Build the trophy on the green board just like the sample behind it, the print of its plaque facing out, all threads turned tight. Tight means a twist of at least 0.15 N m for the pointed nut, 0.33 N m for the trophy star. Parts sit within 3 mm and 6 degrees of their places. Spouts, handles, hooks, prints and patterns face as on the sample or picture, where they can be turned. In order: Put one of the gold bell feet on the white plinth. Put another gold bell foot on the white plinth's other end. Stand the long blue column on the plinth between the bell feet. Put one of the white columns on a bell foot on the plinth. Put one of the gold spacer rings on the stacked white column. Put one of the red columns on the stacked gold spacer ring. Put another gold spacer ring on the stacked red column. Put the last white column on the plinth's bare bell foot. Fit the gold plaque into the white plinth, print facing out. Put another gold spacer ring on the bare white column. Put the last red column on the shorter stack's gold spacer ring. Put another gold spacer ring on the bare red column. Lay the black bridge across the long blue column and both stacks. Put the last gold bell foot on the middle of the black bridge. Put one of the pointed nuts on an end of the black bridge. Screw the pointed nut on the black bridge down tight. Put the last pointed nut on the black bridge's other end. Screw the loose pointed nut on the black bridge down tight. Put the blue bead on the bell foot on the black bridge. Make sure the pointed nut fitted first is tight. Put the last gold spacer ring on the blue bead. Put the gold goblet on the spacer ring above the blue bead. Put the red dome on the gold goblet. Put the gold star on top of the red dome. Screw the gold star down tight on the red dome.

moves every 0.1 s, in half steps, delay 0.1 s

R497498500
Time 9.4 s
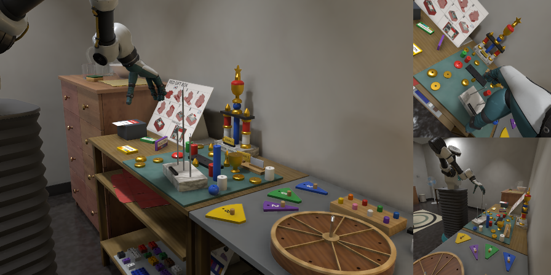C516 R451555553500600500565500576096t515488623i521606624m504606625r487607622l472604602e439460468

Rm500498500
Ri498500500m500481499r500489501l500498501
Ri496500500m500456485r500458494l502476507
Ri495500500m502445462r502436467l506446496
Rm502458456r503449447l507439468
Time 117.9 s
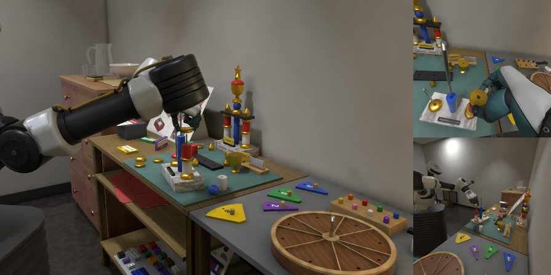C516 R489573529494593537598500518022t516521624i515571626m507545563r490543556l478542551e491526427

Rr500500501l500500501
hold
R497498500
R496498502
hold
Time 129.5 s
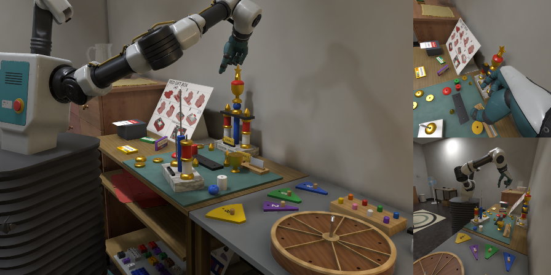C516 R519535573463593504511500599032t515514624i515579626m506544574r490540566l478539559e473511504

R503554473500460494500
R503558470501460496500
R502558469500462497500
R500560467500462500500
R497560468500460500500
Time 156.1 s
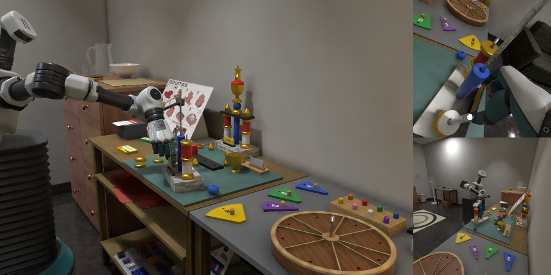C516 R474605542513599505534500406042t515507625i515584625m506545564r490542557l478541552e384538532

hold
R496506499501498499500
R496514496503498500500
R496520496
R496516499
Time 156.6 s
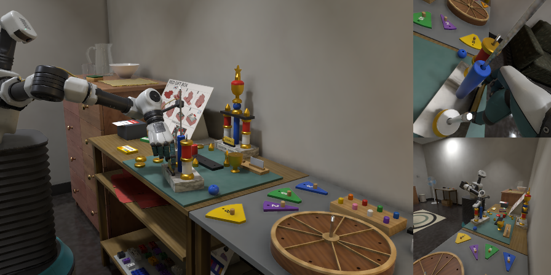C516 R474607541513599506535501406042t515507625i515584625m506545564r490542557l478541552e383540531

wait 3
R496496499
hold
Rt499503500i500497500
R494498500t500499500i500499500
Rt500498500i500502500
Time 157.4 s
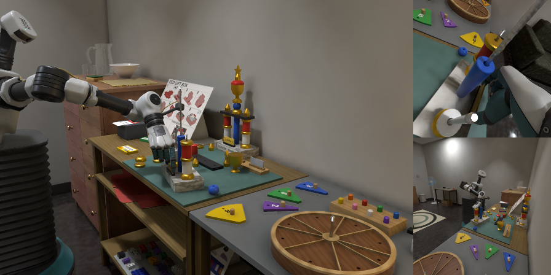C516 R474609541513599506535501406043t515506625i515584625m506545564r490542557l478541552e384540531

R497496500t500496500i500504500
R497494500t500496500i500505500
R497492500t500497500i500506500m500500502r500499501l500500501
R493484499t501500500i500504500m500499505r500500502
R491472497501498499500i500502500m500500506r500498506l500498505
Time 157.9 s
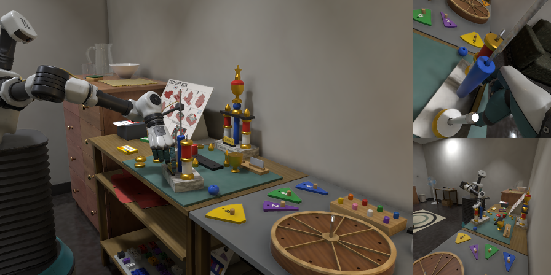C516 R474609541513599506535501406050t515502625i515591625m506545566r490542558l478541552e384540531

R487456502501496496500m500500506
R482442511501494496500m500500505r500500504l500500503
R477436531500492494500t499499500m500499503r500500502l501501503
R472442556501488493500r500500502l501500502
R466456580503486491500m500500501
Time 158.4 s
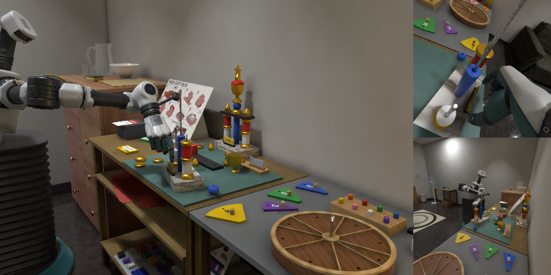C516 R471597545516598508539501408050t515503625i515592625m506544574r490541564l478540558e379547525

R461474595505482491500r500500502
R458494603505480491500l500500501
R461514603507478490500
R464532600505476489500
R466548595507476490500
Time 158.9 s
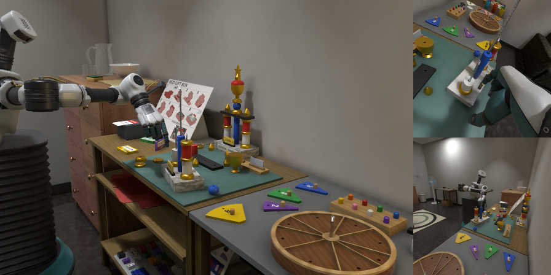C516 R463596569522596514553500415050t515502625i515592625m506544574r490541566l478539560e380547525

R470556587507476490500
R473566584508478491500
R476566576508480491500
R480560566507484493500
R485542546504488496500
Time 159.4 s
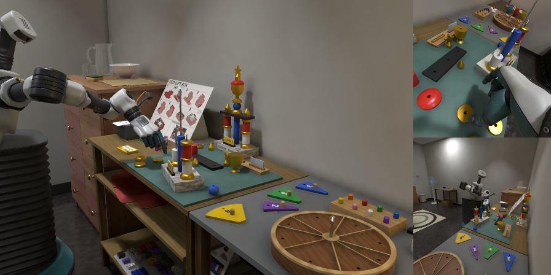C516 R456611590526593524568499427050t515502625i515592625m506544574r490541566l478539560e385538533

R492520523
hold
hold
hold
hold
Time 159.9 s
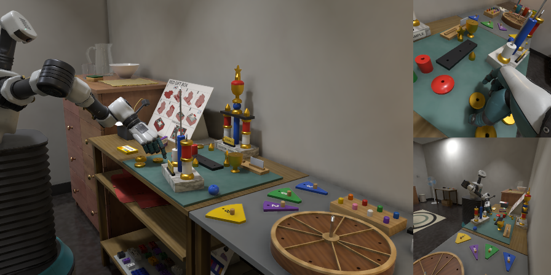C516 R455616594527593526571500429050t515502625i515592625m506544574r490541566l478539560e387536536

hold
hold
R500494500
hold
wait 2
R497510500t500504500i500494500
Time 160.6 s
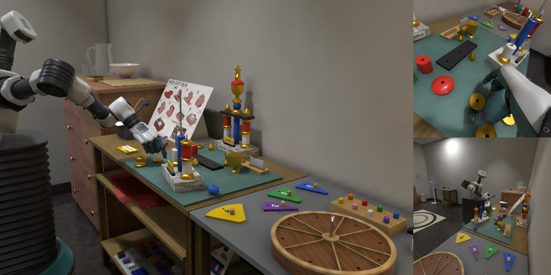C516 R456615594527593526571500429050t515502625i515592625m506544574r490541566l478539560e387536536

R494524500503498500500
R494528500i500494500
R497522500t500503500i500494500
R497512500t500503500i500494500
Rt500503500i500495500
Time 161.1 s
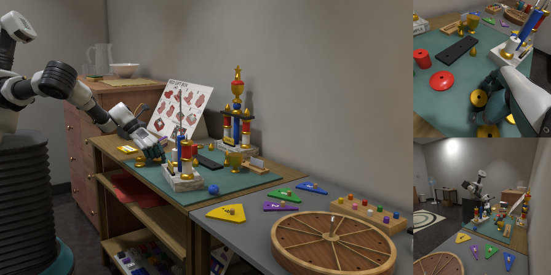C516 R455621594526593527571500430041t515507625i515582625m506544574r490541566l478539560e388537537

Rt500503500i500495500
Rt500504500i500495500
Ri500495500
Rt500504500i500495500
Rt500504500i500495500
Rt500504500i500495500
Rt500505500i500495500
Ri500501500
